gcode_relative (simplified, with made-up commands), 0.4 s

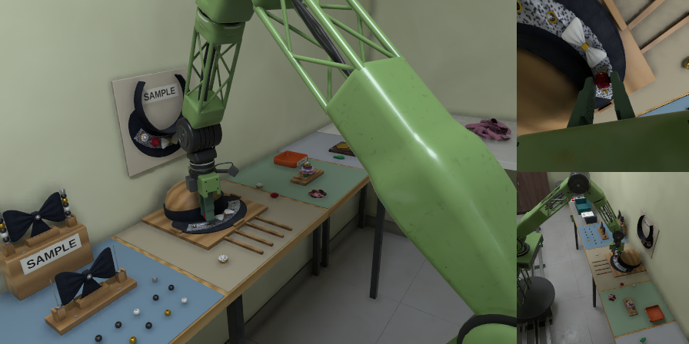R 828 51 37, 0 0 -100, -100 8 0, 25. Base. Camera -49 427 558, 78 -49 -38, -54 -84 -4

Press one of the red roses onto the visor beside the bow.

G91 G1 X1.1 Y1.1 Z-15.9 A0.0 B0.0 C0.0 S0.1
